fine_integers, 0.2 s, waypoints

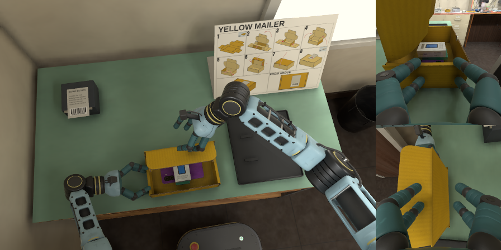R 486 119 246, -10 57 -81, 99 -1 -13, 54, tips 19 -35 132, 19 35 131, -19 35 131, -19 -34 131. L 411 266 65, 0 -96 -27, -100 1 -2, 51, tips 20 31 131, 19 -36 131, -19 -32 130, -19 38 131. Base. Camera 237 163 1104, 31 -7 -95, -17 -99 1
48565,11929,24552,-18719,-17803,-4582,5375,1865,-3486,13150,1857,3508,13113,-1857,3510,13104,-1857,-3398,13109,41075,26570,6477,13961,-14315,10820,5140,2006,3144,13070,1857,-3616,13073,-1857,-3228,13031,-1857,3763,13063,0,0,0

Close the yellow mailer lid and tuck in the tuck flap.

44178,12075,22359,-18633,-17596,-4207,5418,1865,-3505,13152,1857,3538,13116,-1857,3520,13179,-1857,-3539,13121,40897,26511,5553,14146,-14289,10520,5918,1875,3712,13120,1857,-3766,13094,-1857,-3760,13115,-1857,3717,13133,-3,15,2
